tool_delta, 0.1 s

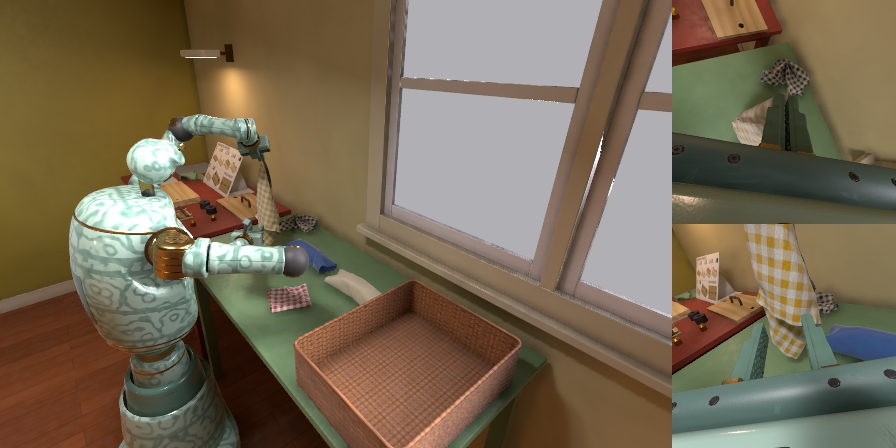R -316 623 1279, 13 4 99, 99 0 -13, 36. L -299 375 1410, 7 67 74, 99 -16 5, 2. Base. Camera 819, 0 43 90, 100 0 0

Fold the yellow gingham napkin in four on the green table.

R500500500 L499500501502493487498 B500500500
